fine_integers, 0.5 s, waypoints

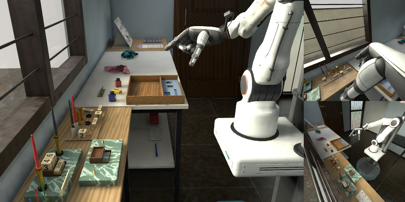R 318 -256 316, 69 32 -64, 58 -78 24, 97, tips 21 -16 175, 21 143 178, 9 62 108, -15 57 99, -30 54 92. Base. Camera 458 903 592, -2 -92 -39, -100 2 -1
31799,-25598,31589,-26106,-10300,-13036,9726,2147,-1572,17521,2146,14336,17780,866,6232,10785,-1455,5675,9865,-3012,5389,9155,0,0,0

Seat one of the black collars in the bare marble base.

32628,-25701,31354,-26074,-10453,-12953,7835,2156,-13,17657,2147,13236,17819,866,6152,10515,-1407,5728,9448,-3005,5521,8480,-4,-2,0
